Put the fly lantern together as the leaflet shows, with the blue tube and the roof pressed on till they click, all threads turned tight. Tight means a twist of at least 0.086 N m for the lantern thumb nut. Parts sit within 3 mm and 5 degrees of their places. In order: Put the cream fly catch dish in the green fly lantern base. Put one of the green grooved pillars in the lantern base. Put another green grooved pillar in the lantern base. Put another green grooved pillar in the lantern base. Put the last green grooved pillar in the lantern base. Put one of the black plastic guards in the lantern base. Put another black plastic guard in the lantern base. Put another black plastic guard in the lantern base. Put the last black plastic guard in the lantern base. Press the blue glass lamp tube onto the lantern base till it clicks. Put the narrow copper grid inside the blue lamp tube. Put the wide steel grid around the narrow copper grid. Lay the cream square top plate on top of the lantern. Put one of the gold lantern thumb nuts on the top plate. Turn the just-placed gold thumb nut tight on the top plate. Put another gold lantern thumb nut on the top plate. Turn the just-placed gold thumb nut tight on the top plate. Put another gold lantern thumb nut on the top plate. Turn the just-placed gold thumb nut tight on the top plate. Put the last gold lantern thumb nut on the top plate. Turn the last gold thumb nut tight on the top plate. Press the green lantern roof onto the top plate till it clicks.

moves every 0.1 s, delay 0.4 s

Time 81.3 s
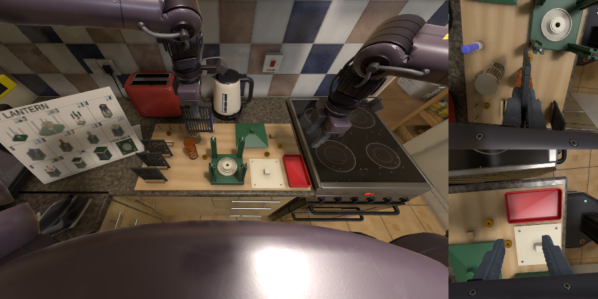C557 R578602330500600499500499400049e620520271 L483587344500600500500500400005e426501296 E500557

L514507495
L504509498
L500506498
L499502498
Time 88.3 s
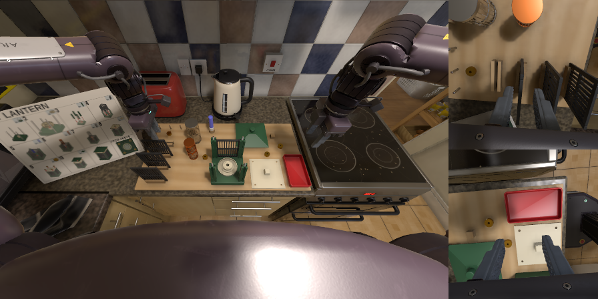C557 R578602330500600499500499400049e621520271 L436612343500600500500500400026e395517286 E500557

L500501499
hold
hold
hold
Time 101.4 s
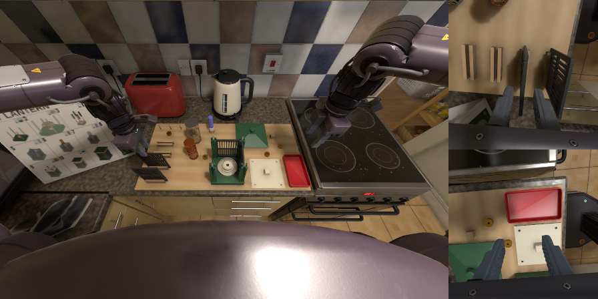C557 R578603330500600499500499400049e621520271 L430617328500600500500500400026e384523274 E500557

L500507498
L499515498e500511506
L499524499e501514509
L500528499e501515510
L500522499e502513509
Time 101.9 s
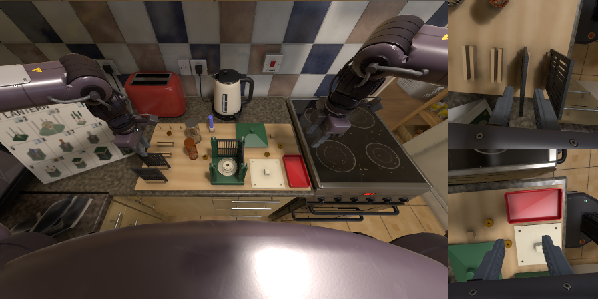C557 R578603330500600499500499400049e621520271 L430617328500600500500500400026e384523275 E500557

L500513499e501512506
L500505499
hold
hold
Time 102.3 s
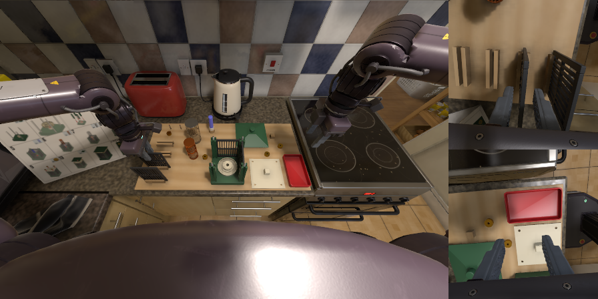C557 R578602330500600499500499400049e621520271 L430626328500600499499499400026e384529277 E500557

L500500499500500501474
hold
hold
hold
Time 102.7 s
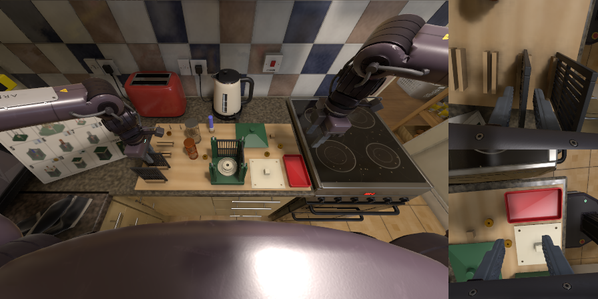C557 R578602330500600499500499400049e621520271 L430630328500600500500500400026e383532278 E500557

hold
hold
hold
hold
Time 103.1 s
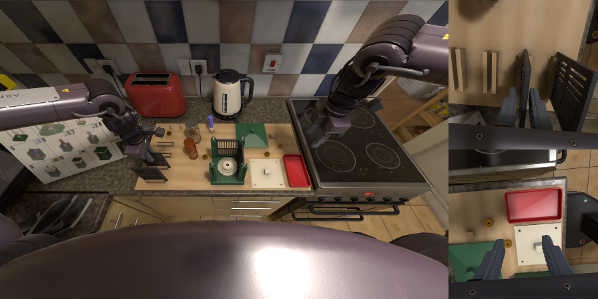C557 R578602330500600499500499400049e621520271 L430630328500600500500500400007e384531279 E500557

L500493499
L500485498
L503474498
L508465497
L519460494
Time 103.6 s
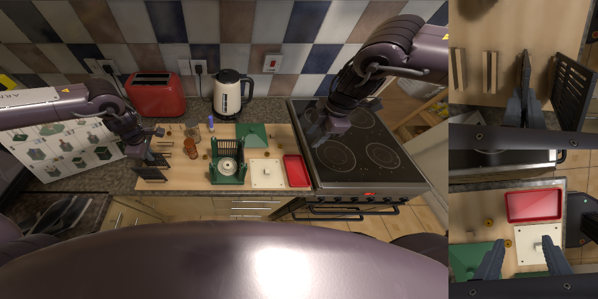C557 R578602330500600499500499400049e621520271 L430630328500600500500500400005e384531279 E500557

L530460492e512479508
L539465491e519472513
L544470490e524469515
L546472489e528468515
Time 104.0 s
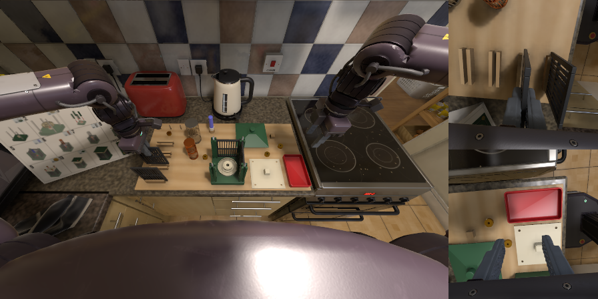C557 R578602330500600499500499400049e621520271 L433618327500600500500500400005e383529276 E500557

L546474488e530469513
L546475488500500499500e530474512
L546475488e532475510
L546475488e535474507
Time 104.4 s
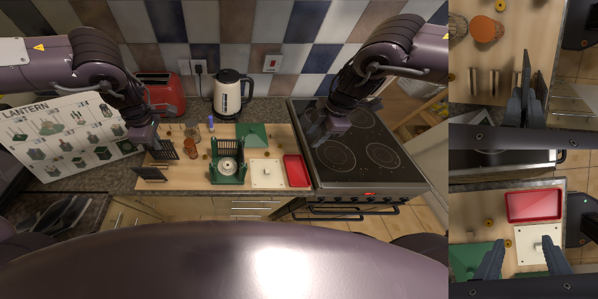C557 R578602330500600499500499400049e621519271 L450603323499600500500500400005e391517281 E500557

L546475489e536478507
L546475489e535483508
L546476489e535486508
L545479489e536489508
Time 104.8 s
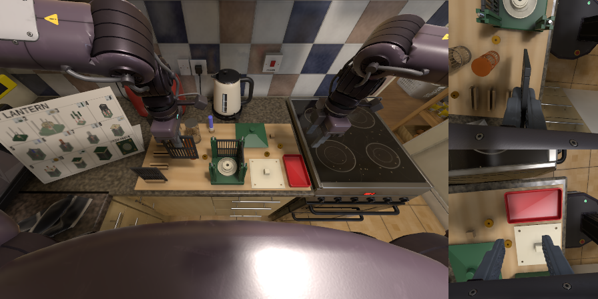C557 R578602330500600499500499400049e621520271 L471592318499600500500500400005e404504285 E500557

L543485490e536492508
L535498491e531498509
L524509493
L511513496
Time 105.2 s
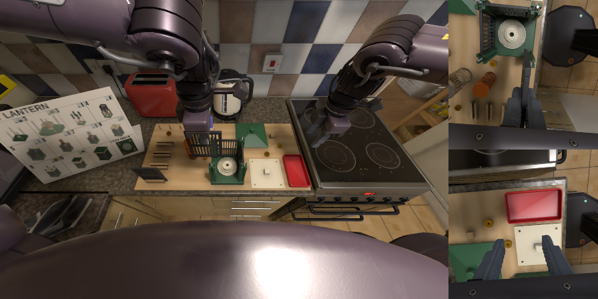C557 R578602330500600499500499400049e620519272 L492581314499600500500500400005e420496288 E500557

L502513498
L499508498
hold
hold
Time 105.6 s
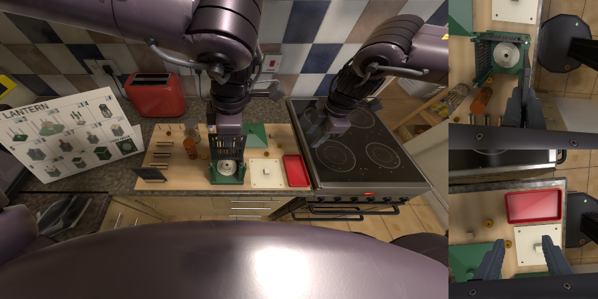C557 R578602330500600499500499400049e620519272 L505581311499600500500500400005e433494292 E500557

L499499499
L499500499
L498504499
L498509499
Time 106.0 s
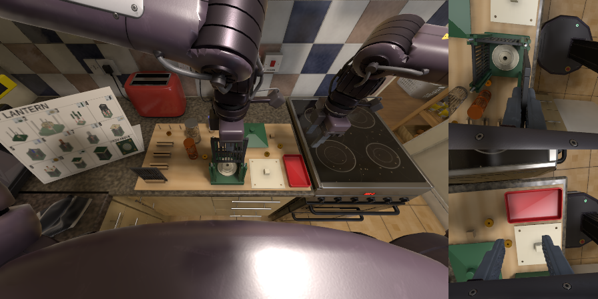C557 R578602330500600499500499400049e620519271 L506584310500600500500500400005e434496293 E500557

L498511499
L499511499
L499506498
L499501498
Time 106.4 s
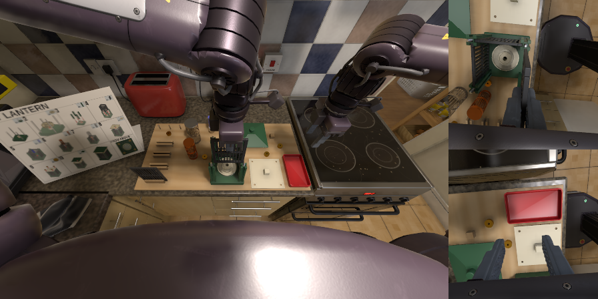C557 R578602330500600499500499400049e620519272 L506586311500600500500500400005e434496294 E500557

hold
hold
hold
hold
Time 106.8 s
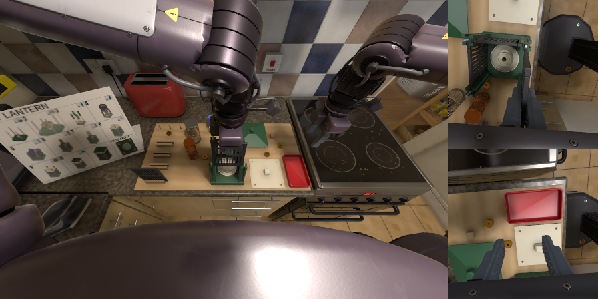C557 R578602330500600499500499400049e620519271 L506590311500600500500500400005e435498296 E500557

L498499499
hold
L498500499
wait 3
L499501498
L498503498500501500500
L498504499
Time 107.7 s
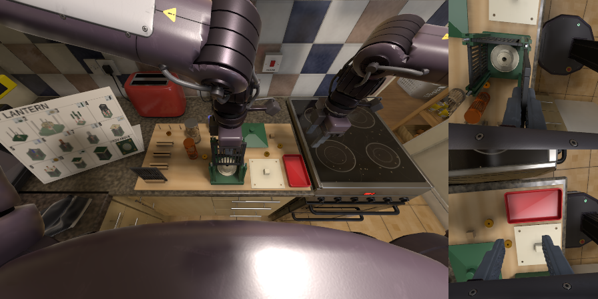C557 R578602330500600499500499400049e620519271 L506590311500600500500500400005e434498296 E500557

L499504499
L499504499
L499503498
hold
L498500499
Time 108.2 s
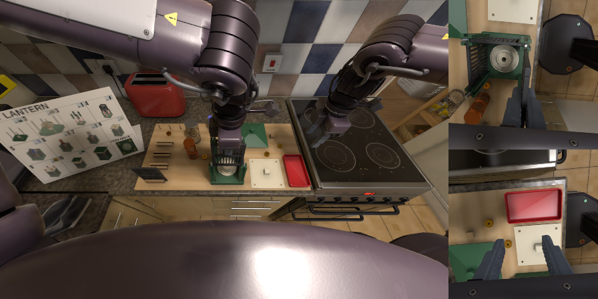C557 R578602330500600499500499400049e620519272 L506591311500600500499500400005e434499296 E500557

hold
hold
L499506499
L499514499
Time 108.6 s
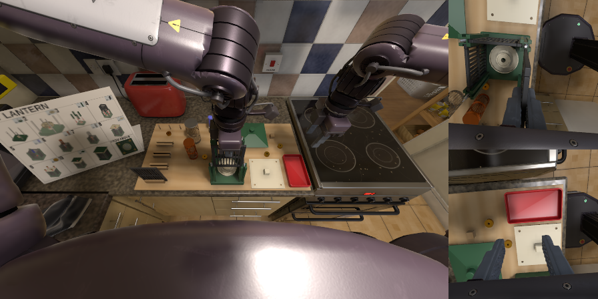C557 R578602330500600499500499400049e620519271 L506592311500600500499500400005e435499297 E500557

L499525498e508509508
L499535499
L499541499
L499542499
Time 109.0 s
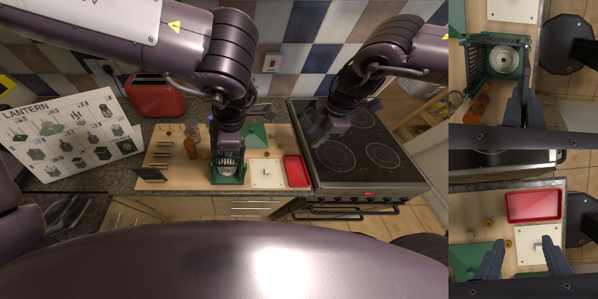C557 R578602330500600499500499400049e620519272 L506594311500600500499500400005e435500297 E500557

L499537499
L499530498501500500500e510514509
L498519498
L498510498500500500513
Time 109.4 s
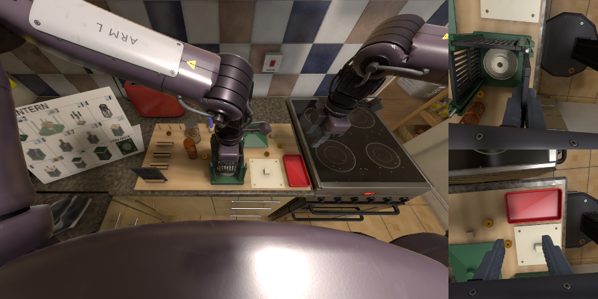C557 R578602330500600499500499400049e620519272 L505608311499600500499500400005e438506303 E500557

L499504499
hold
hold
hold
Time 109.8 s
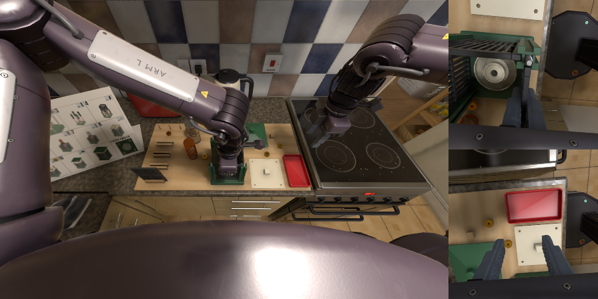C557 R578602330500600499500499400049e620519271 L505622310499600500499500400005e442513307 E500557

hold
hold
hold
L499494499
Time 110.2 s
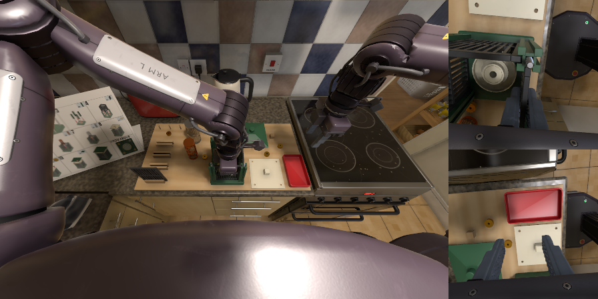C557 R578602330500600499500499400049e620519271 L505623311499600500499500400015e442514307 E500557

L498488499500500500508
L498478498
L498469498
L492465499e486481487
L483466499e479481485
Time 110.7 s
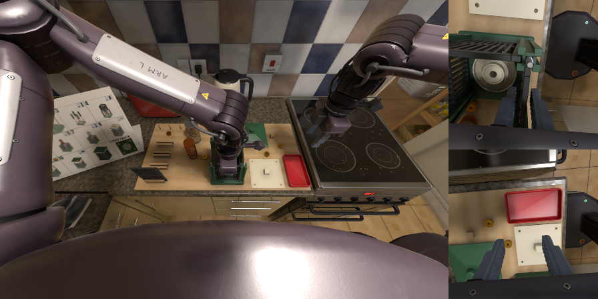C557 R578602330500600499500499400049e620519271 L506622311499600500499500400018e442513307 E500557

L468476499e468488485
L455488500e459495485
L449498500e456501484
L449504500e458505483
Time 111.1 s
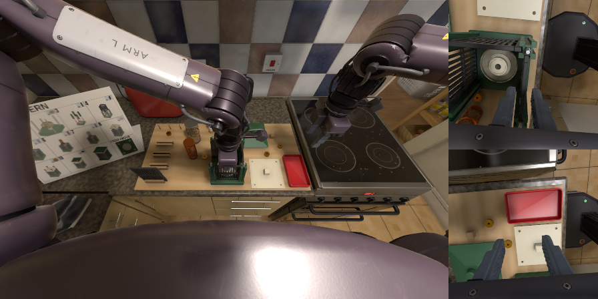C557 R578602330500600499500499400049e620519271 L504610311499600500499500400026e437507303 E500557

L450507500e460507482
L451507500e459509480
L450507499e461511477
L449507499501499500500e463513473
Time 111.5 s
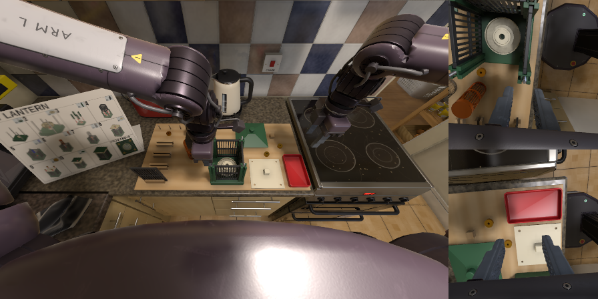C557 R578602330500600499500499400049e620519272 L487604311500600500499500400026e420504295 E500557

L450507500
L450508500
L451508500e468529473
L453509500e472531474
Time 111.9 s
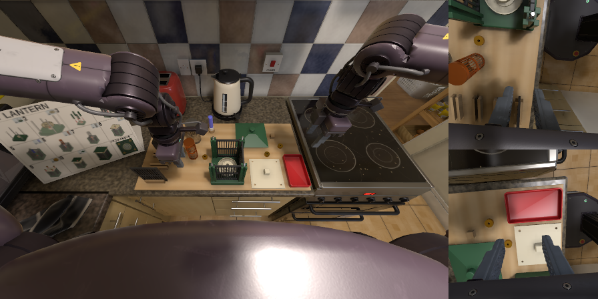C557 R578602330500600499500499400049e621520271 L465607312500600500499500400026e401508286 E500557

L461510500
L471509500
L483509500
L493508499
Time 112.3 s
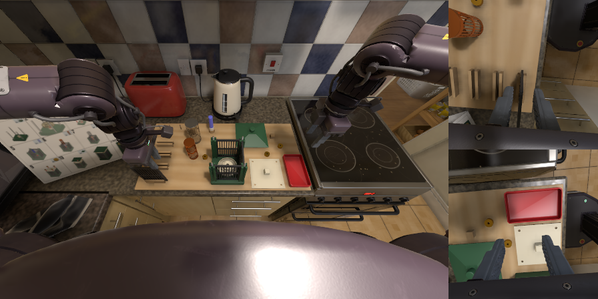C557 R578602330500600499500499400049e621520272 L443611312501600500499500400026e385518272 E500557

L498505499
hold
hold
hold
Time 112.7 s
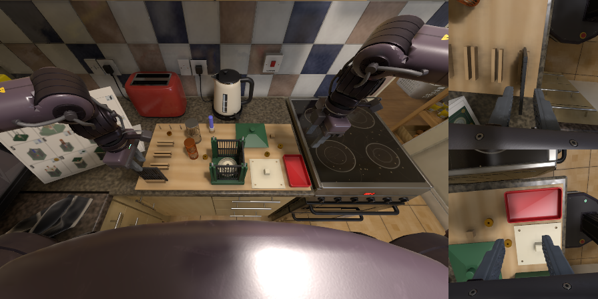C557 R578603330500600499500499400049e621520272 L430616312501600500499500400026e378527264 E500557

hold
hold
L501499499
L502499499
hold
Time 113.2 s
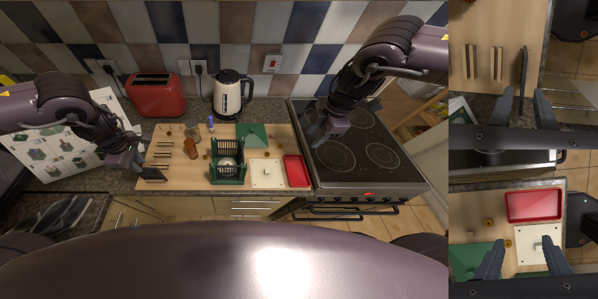C557 R578603330500600499500499400049e621520272 L430617312500600500500500400026e378528264 E500557

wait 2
L499507499
L499515499499500500500
L499523499e501512510
L500528499e499519509
